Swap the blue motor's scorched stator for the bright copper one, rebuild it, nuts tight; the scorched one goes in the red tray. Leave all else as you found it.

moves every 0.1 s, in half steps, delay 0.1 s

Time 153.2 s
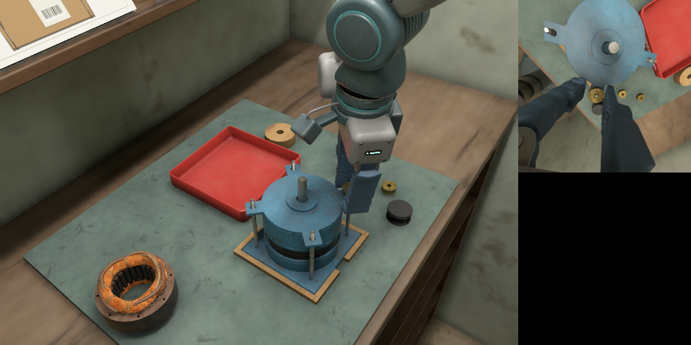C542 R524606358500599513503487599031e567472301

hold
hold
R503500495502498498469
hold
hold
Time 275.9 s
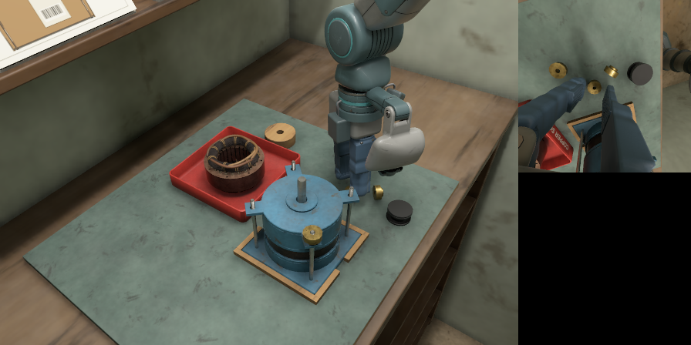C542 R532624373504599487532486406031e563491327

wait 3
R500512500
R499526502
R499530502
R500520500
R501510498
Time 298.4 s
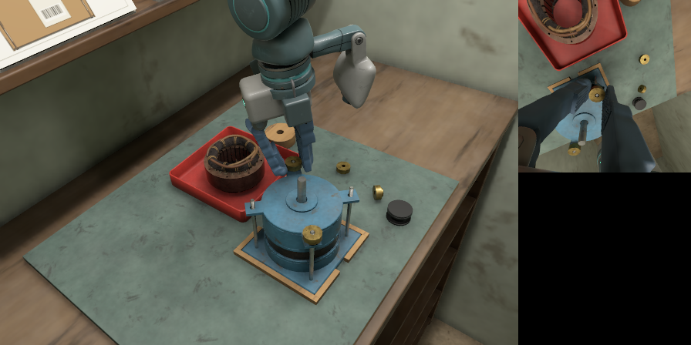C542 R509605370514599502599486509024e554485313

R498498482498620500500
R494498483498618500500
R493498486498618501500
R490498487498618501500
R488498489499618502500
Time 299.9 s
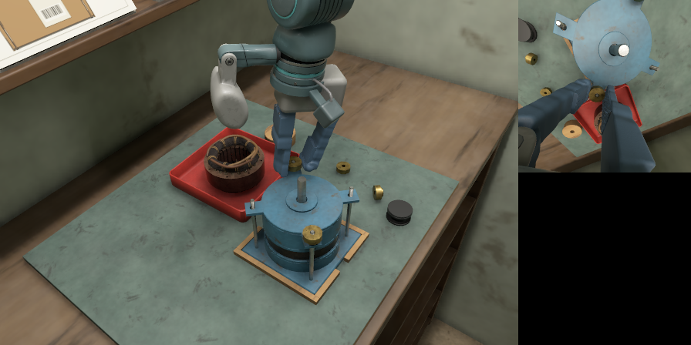C542 R502605368487599499401487490023e559483314

R504496512500620504500
R506496511501620504500
R509496509500620504500
R512496506501618504500
R513496503500618503500
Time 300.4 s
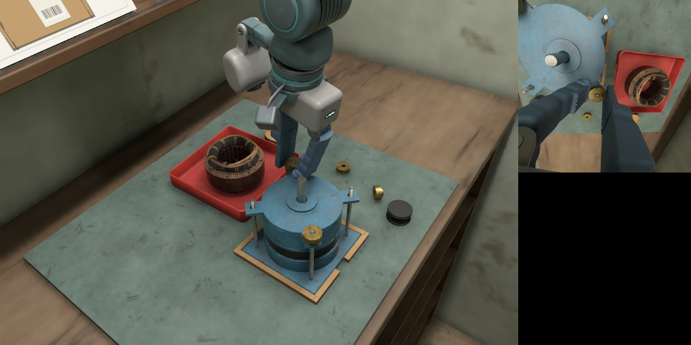C542 R504605372492599511442487580023e559481311

R513496501502618501500
R515496499502612501500
R510496497502574500500
hold
hold
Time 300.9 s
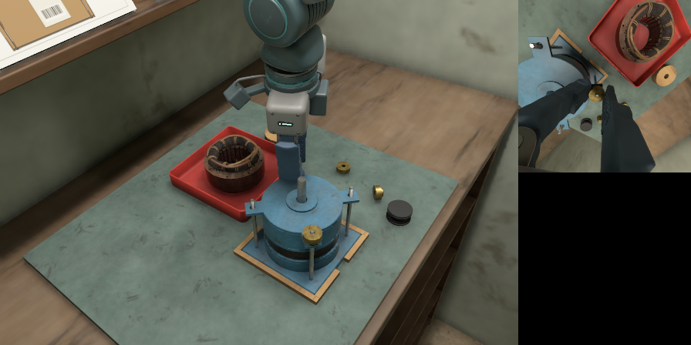C542 R506605372503599513521486597023e556482310

R502496498502500500500
hold
hold
R502496498502500500510
R502496498502500500507
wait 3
R501498496
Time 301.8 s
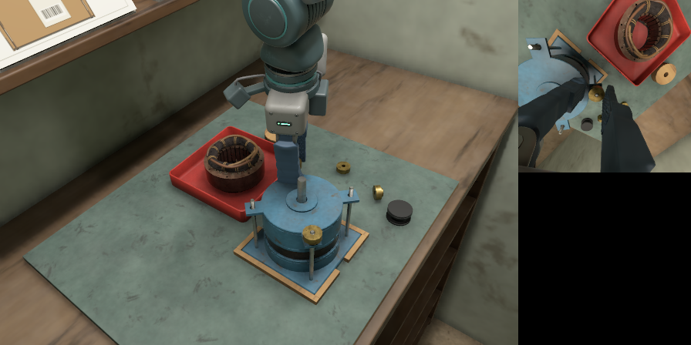C542 R506605373503599514521486597031e556482310

R499498496500484500500
R496496499500454500500
R492496500500422500500
R488496497500400500500
R488496493500388500500
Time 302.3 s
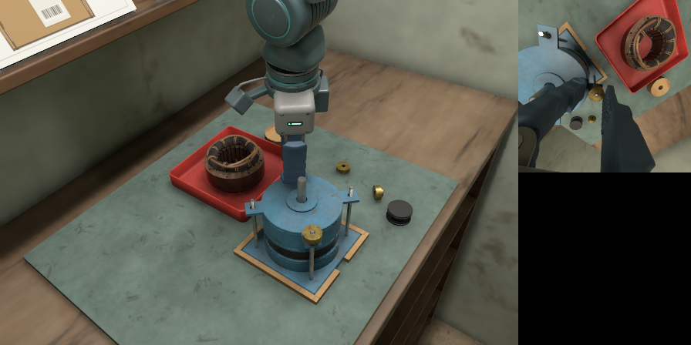C542 R505605373499599514493486599031e557482310

R488496491500382500500
R490496488502382501500
R491498485502382501500
R496498485500382500500
R498498483499382498500
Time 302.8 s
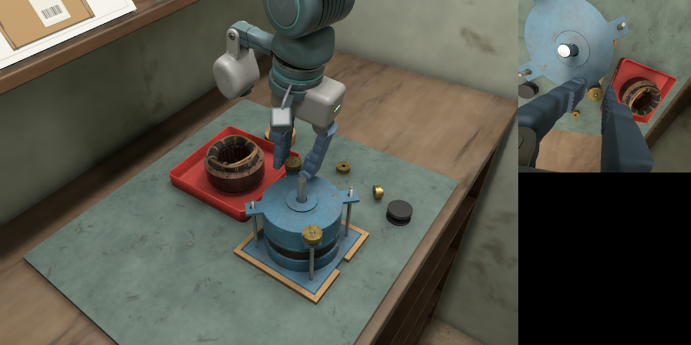C542 R502605371488599507413486546031e559481311

R501496483500382500500
R504498482500382500500
R508498483500382500500
R510498484501384498500
R513498487501384498500
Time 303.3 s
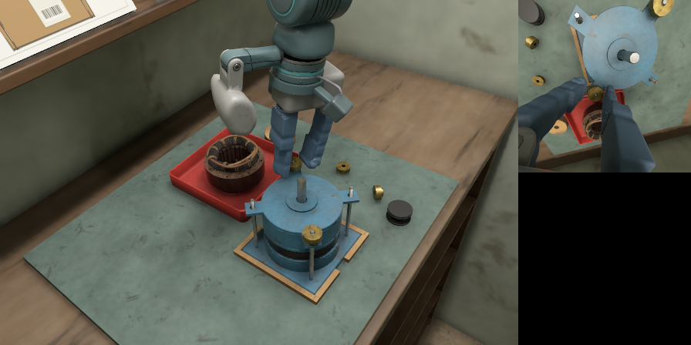C542 R502605367488599493415486449031e559483314

R515498489500382500500
R517498490500382500500
R517496495502382499500
R516496497502382498500
R516498500500384498500
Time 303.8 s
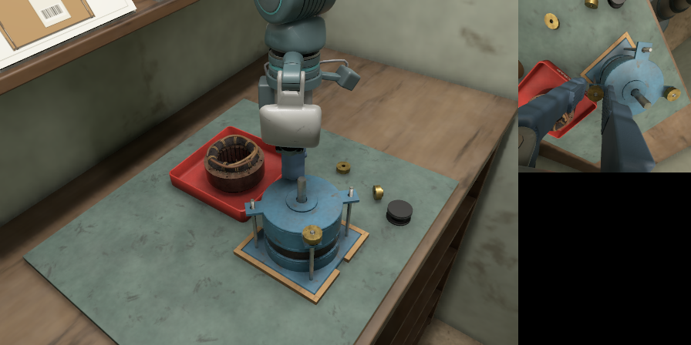C542 R506605365499599486501486401031e557485316

R515498505500384498500
R514498508501384498500
R510498510501382498500
R510498510501382499500
R507496512502384499500
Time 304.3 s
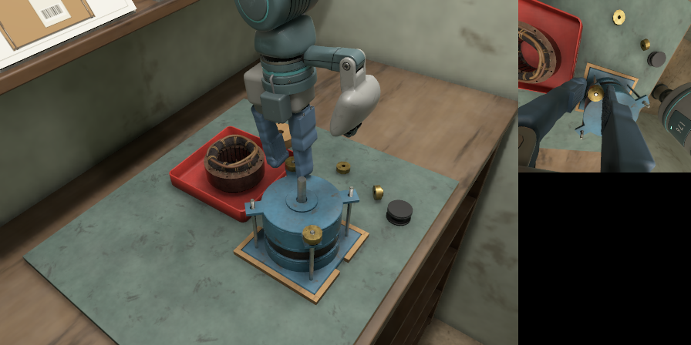C542 R509605367512599493585486450031e554487315

R504496511502384499500
R498498512502384500500
R493498512500382500500
R493496508500408500500
R496496503502452501500
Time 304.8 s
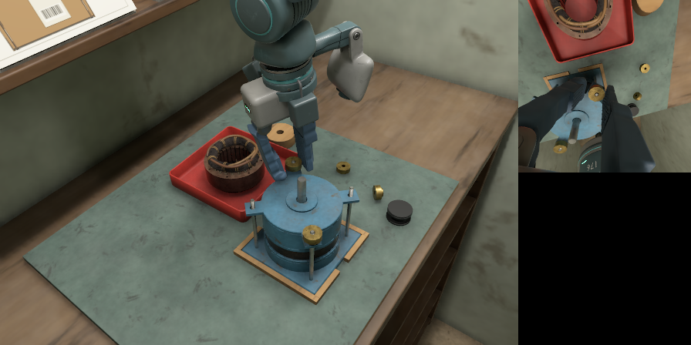C542 R509606371512599506587486547031e554485312

R500498497503486500500
hold
hold
R500498497500502500469
hold
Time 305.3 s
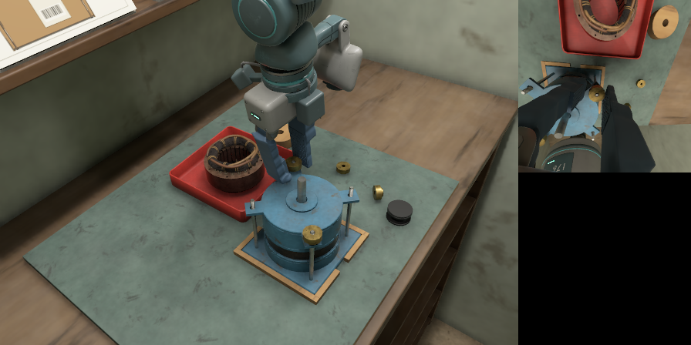C542 R508605371511599510575486565031e555484311

hold
hold
R503498497499504502500
R504498495499522502500
R504498493499548502500
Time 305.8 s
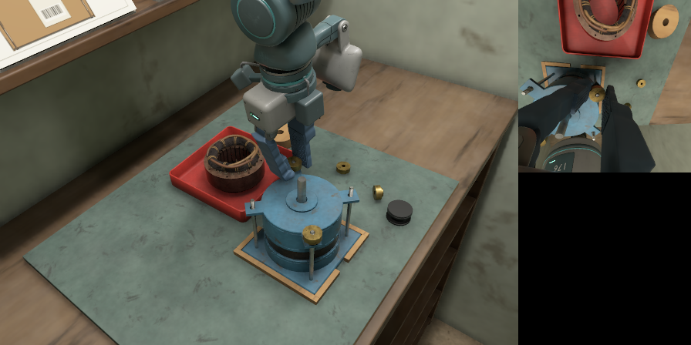C542 R508605371511599509576486564023e555484312

R506498489500580500500
R504498486500604500500
R502498484500616500500
R501498484500620502500
R498498484500620502500
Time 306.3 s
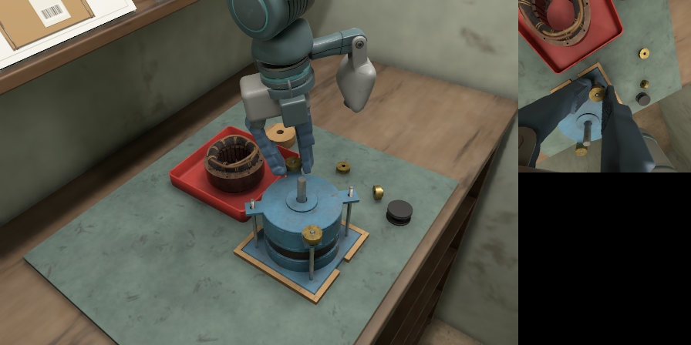C542 R509605369514599500599486499023e554486314

R496498484498618500500
R494498487498618501500
R492498489498618501500
R489498491499618502500
R488498493499620502500
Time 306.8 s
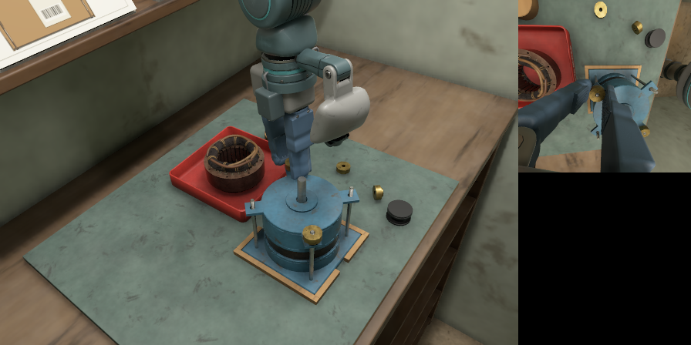C542 R507605366507599488549487414023e555487316

R489498496497620501500
R488498499498618500500
R488498501498618500500
R489498504499618503500
R492498507499618503500
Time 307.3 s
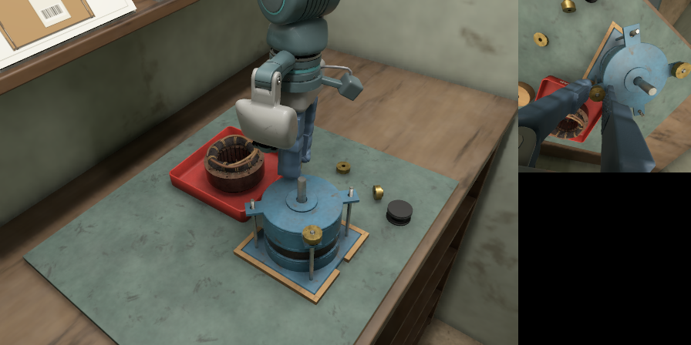C542 R504606366494599489450487414023e558485316

R494498508500618503500
R496498509498620503500
R498498510498620504500
R502498511499618504500
R504498510500618504500
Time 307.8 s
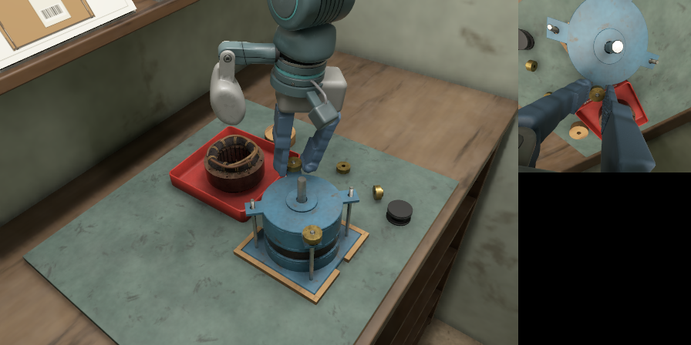C542 R502606369487599500401487501023e559482313

R506498509501618504500
R509498509502620504500
R512498506501620502500
R513498503501618501500
R513498501502618501500
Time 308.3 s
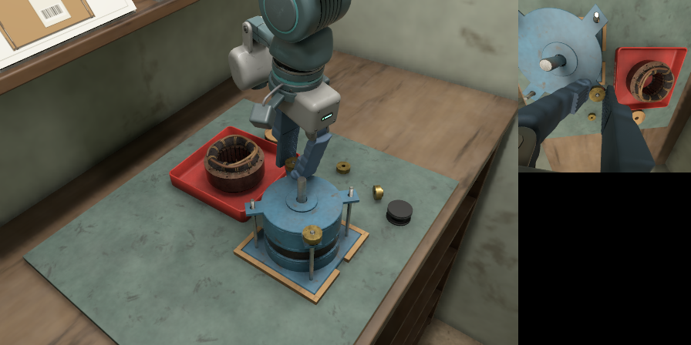C542 R504606372494599511451487586023e558481311

R513498498502612501500
R508498497502574500500
R504498498
hold
R502498498502500502500
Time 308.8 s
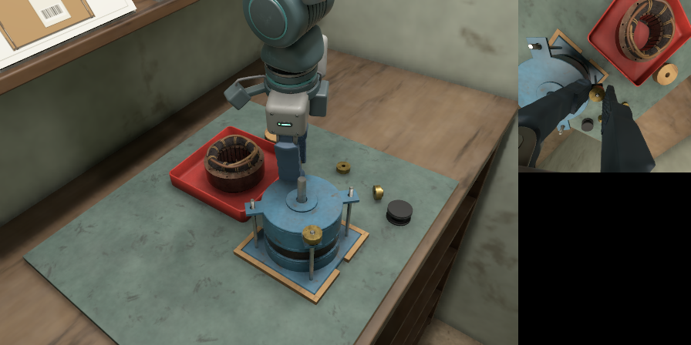C542 R506606372503599513521487597023e556482311

hold
hold
hold
R502498498502500500510
R502498498502500500508
hold
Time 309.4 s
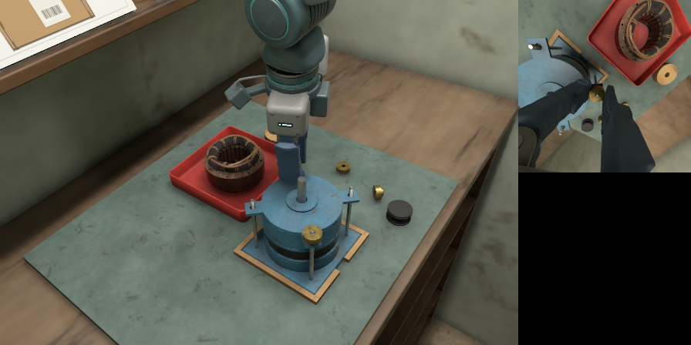C542 R506606372503599513522486597023e556482311

hold
R500498498500484500500
R496498501500454500500
R492496500502422500500
R488496497502400500500
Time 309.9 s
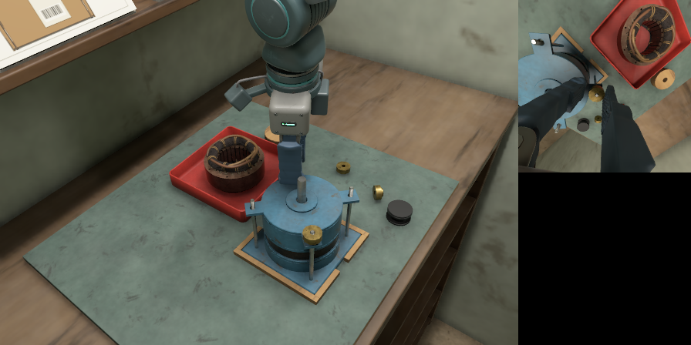C542 R506606373501599514508486599031e557482311

R488496493502388500500
R487496493500382500500
R490496488501382498500
R491498485501382498500
R494498484500382500500
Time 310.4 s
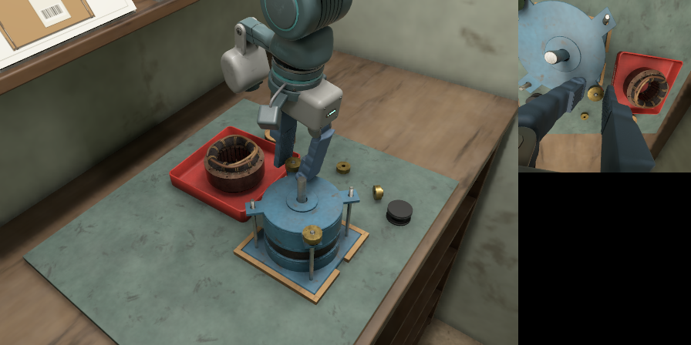C542 R503605371490599509424487564031e559481311

R498498483500382500500
R501498483500382500500
R504498482500382500500
R508496483500382500500
R511496485500382500500
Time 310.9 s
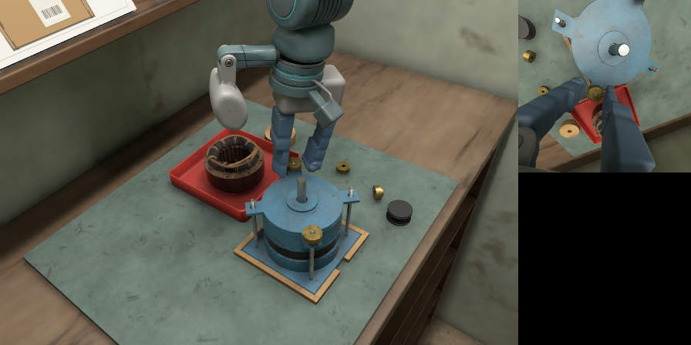C542 R502606368487599496406487467031e559483314

R514498485500382500500
R514498488500384500500
R516498491500384497500
R517498495501382497500
R518498498502382498500
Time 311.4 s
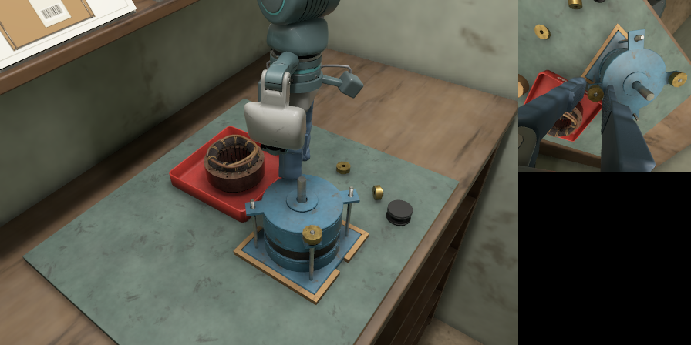C542 R505606365497599487480486403031e557485316

R516498502500382500500
R515496505500384500500
R515498506501384498500
R511498508501384498500
R507498510501382499500
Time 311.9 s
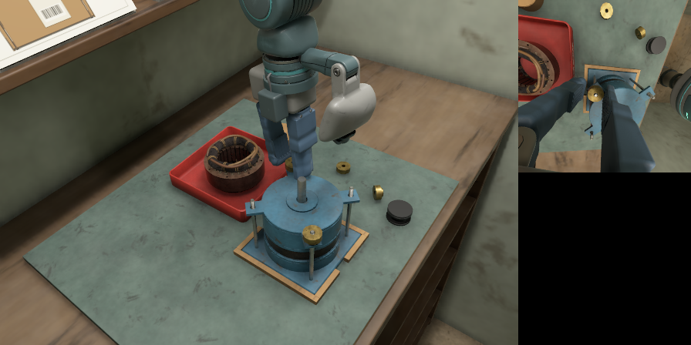C542 R509606366510599490573486433031e555487315

R504496511502382499500
R502496512502384499500
R500496514502384500500
R495498512502384500500
R494498507501408498500
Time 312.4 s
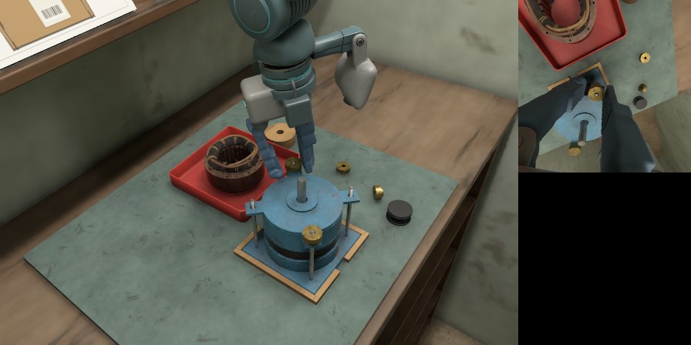C542 R509606370513599504595486528031e554485313

R497500501501450498500
hold
hold
hold
R501500496500502500469
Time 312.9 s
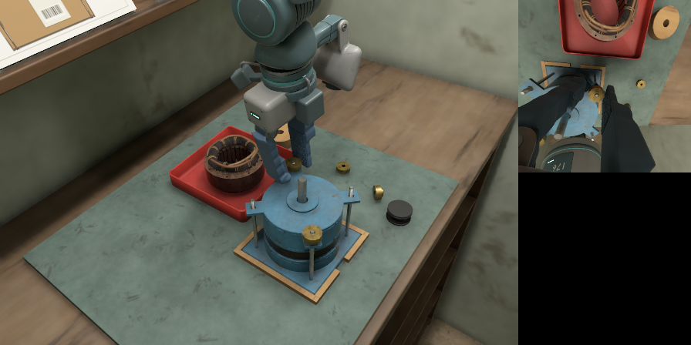C542 R508606372511599509574486565031e554484312

hold
hold
hold
R504498495500514500500
R504500493500536503500
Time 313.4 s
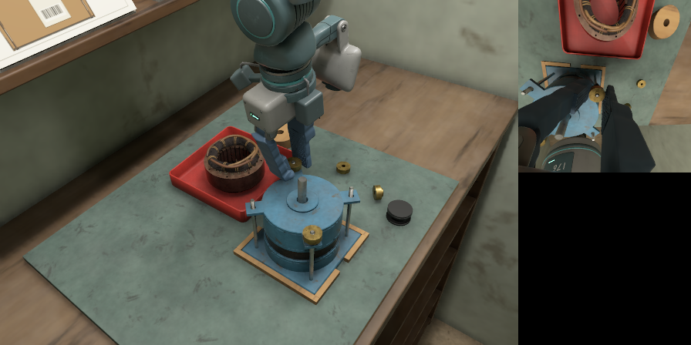C542 R508606371511599509575486565024e554484312

R506500489500566503500
R507500486499594502500
R505500482498612499500
R503500482498620499500
R500500482500622500500
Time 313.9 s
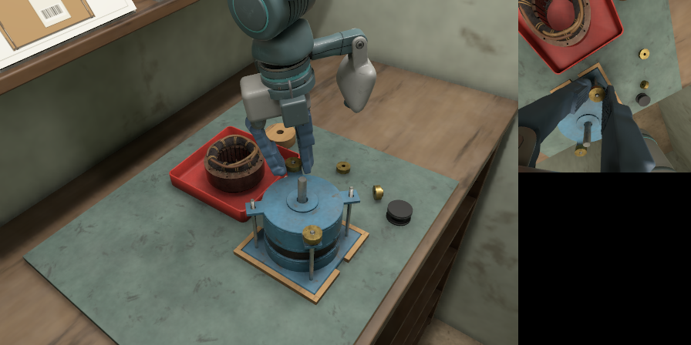C542 R509606369514599500599486500023e554486313

R498500482498622502500
R495500485499620503500
R492500486498620501500
R489500488500620500500
R489500492499622502500
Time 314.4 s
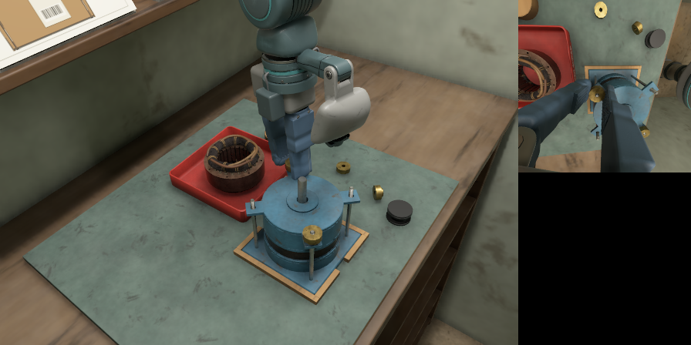C542 R507606366507599488549487414023e555487316

R487500494499622502500
R488500498498620502500
R488500500498620502500
R488500503498620502500
R490500507499622503500
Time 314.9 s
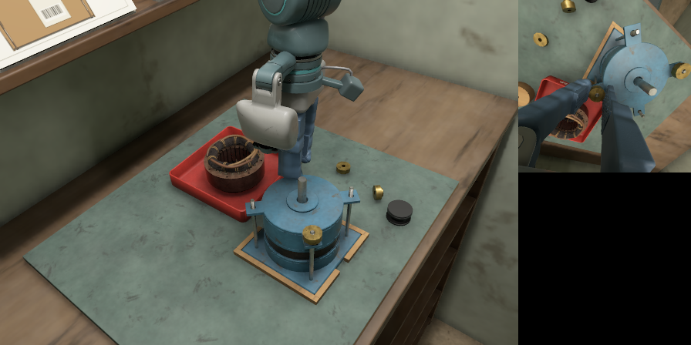C542 R504606366493599489450487414023e557485316

R492500509500622503500
R494500510499622504500
R498500512498622503500
R500500513499622504500
R505500511500622502500
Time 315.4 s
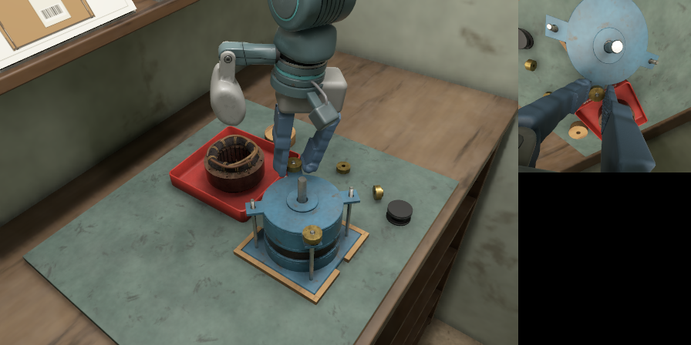C542 R502606369487599500401487500024e559482313

R505500507500598502500
R503500501501554502500
hold
hold
hold
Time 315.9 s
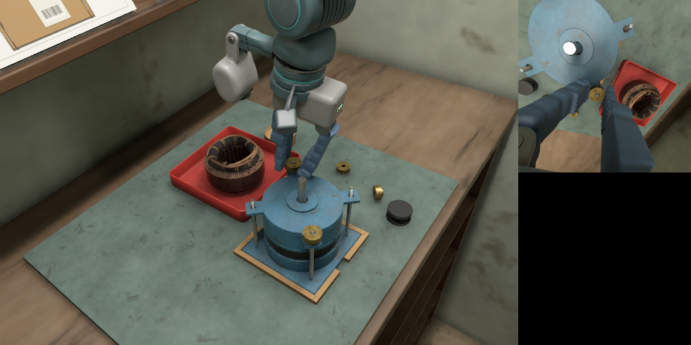C542 R503606371489599507415487550023e559481312

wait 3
R503500501501532502500
R504500502501556502500
R504500502501548502500
hold
hold
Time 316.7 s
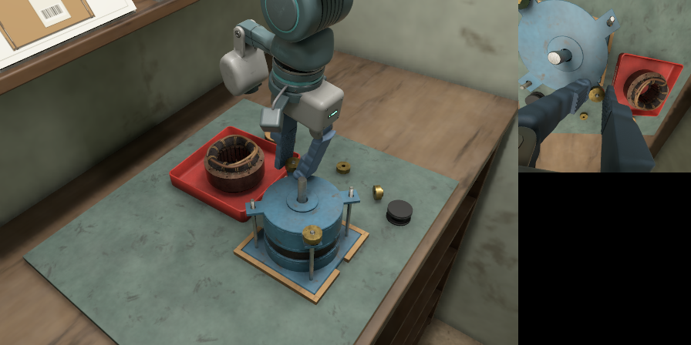C542 R503606371491599510430487570023e559481311

hold
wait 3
R501500499500502503510
R501500499501502501508
hold
R503500497500500500500
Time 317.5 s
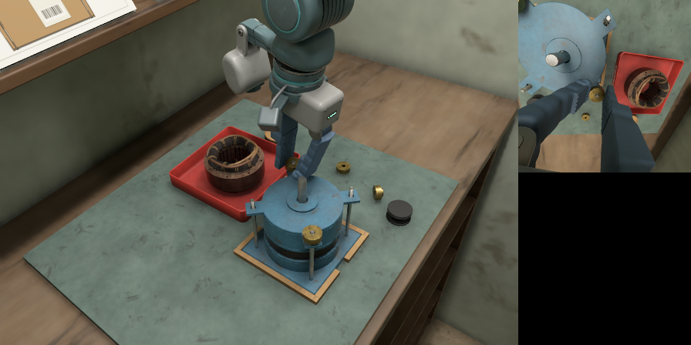C542 R503606371490599510432486572026e559481311

R504500496
hold
hold
R503500497
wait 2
R501482499501496501500
R504466501501488501500
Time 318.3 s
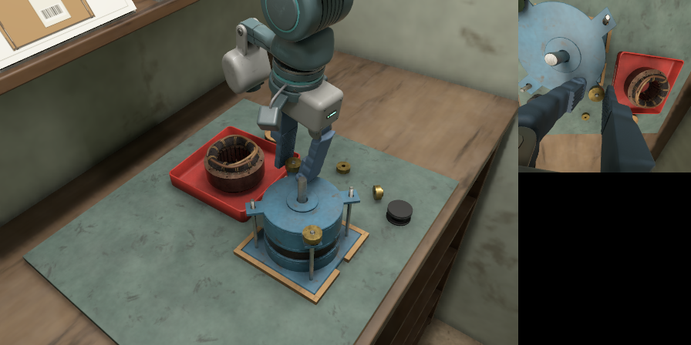C542 R503606371491599510432486572031e559481311

R516462501501458501500
R531472500501424499500
R540482501502404499500
R540486501500398500500
R542492499499396498500
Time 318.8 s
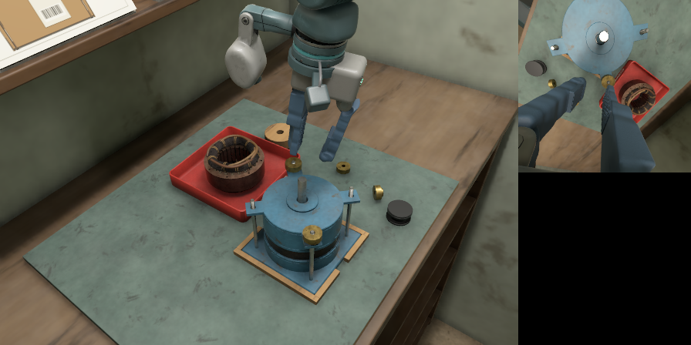C542 R509599372486599504405486526031e564478310

R543494500500396498500
R544496498500398498500
R545498498500398500500
R546500498500398500500
R545502499501398498500
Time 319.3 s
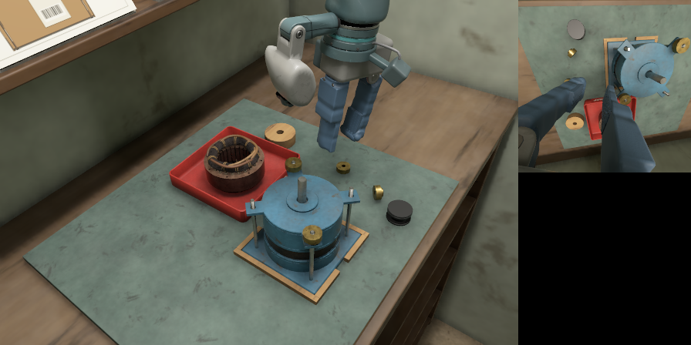C542 R520599372488599492420486441031e569478314

R543506500501398498500
R541510500502398499500
R539516502501398497500
R540520500501398497500
R536524501500398498500
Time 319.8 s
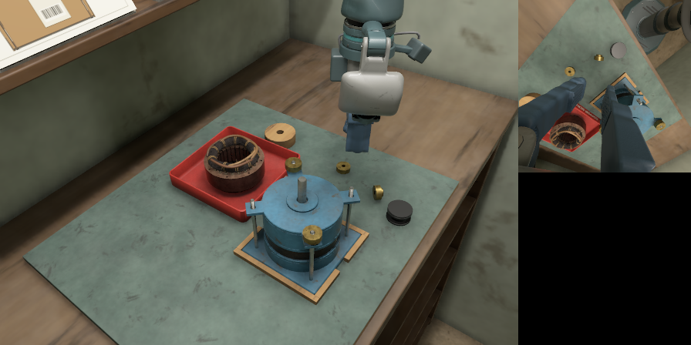C542 R530602373499599486496486401031e570480317

R536524500500398498500
R536524502500398498500
R536524502500398500500
R537526503500398500500
R535526504501398499500
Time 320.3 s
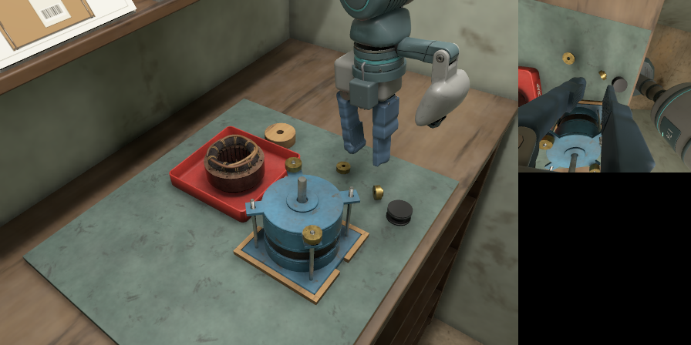C542 R539609374510599490575486436031e569482319

R534528503502400499500
R529530502502408499500
R523540500502438499500
R512546499502468500500
R504534498
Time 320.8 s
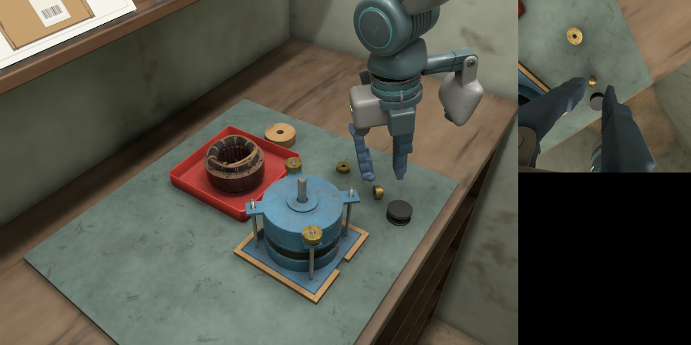C542 R546618375514599500599486502031e569482320

hold
hold
hold
R500496498500500500500
hold
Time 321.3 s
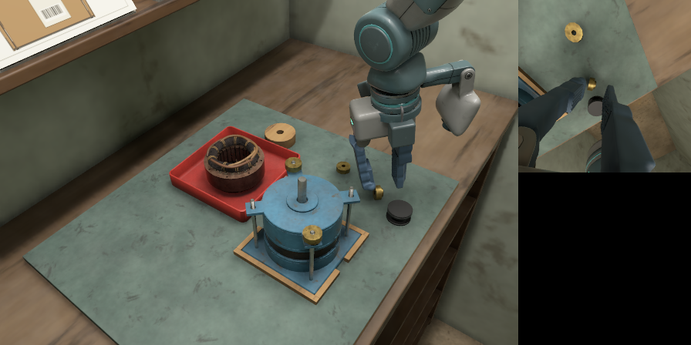C542 R546621375514599501599486504031e568484322

hold
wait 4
R504498498
hold
hold
hold
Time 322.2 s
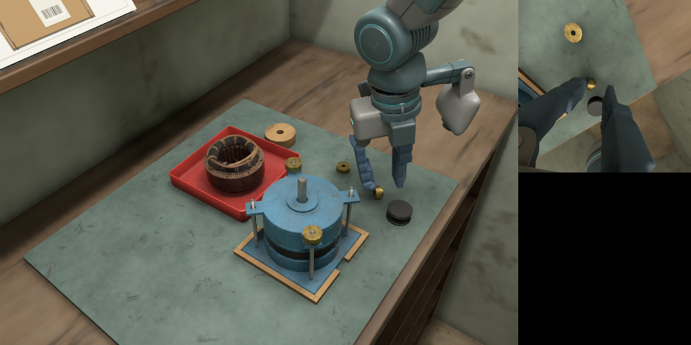C542 R546621375514599501599486504031e568484322

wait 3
R500508498
R502518498
R502522496
R504516498
R506510498
R508504498
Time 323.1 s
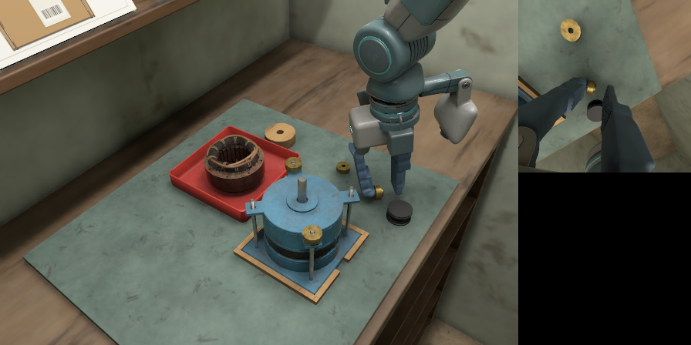C542 R546625375514599500599486504031e567487324

R512500496
R514498499
R514496499
R514496499
hold
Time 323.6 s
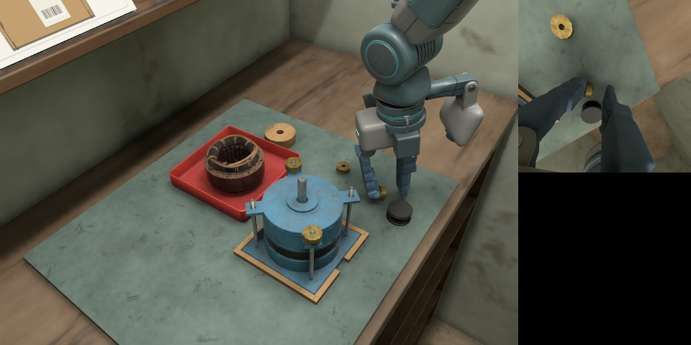C542 R549626376514599501599486504031e568487325

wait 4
R502498498
hold
hold
hold
R496504496
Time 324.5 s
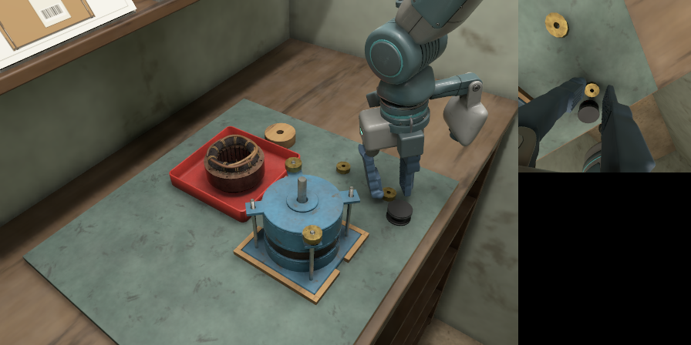C542 R550626376514599501599486504031e569486325

R492512494
R492516494
R496514498
R500508498
hold
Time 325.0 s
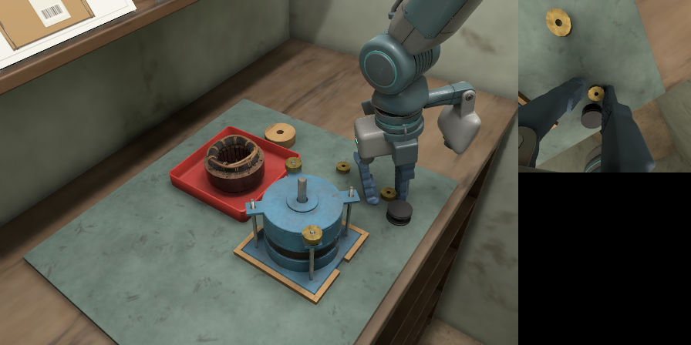C542 R548629375514599501599486504031e567488326

hold
R502500498500500500469
hold
hold
hold
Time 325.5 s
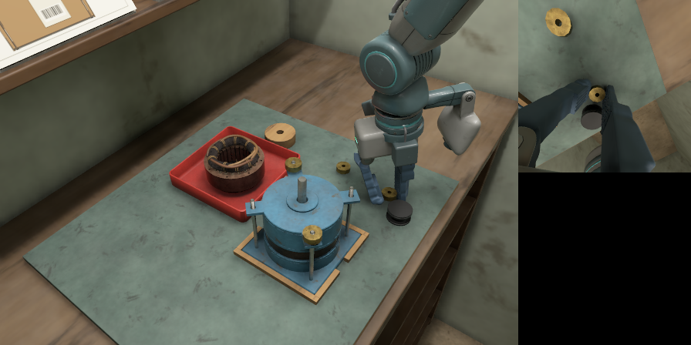C542 R548630375514599500599486504023e567489327

hold
hold
R502476496500498500500
R500452496500492500500
R496422492502482500500
R493406488500470500500
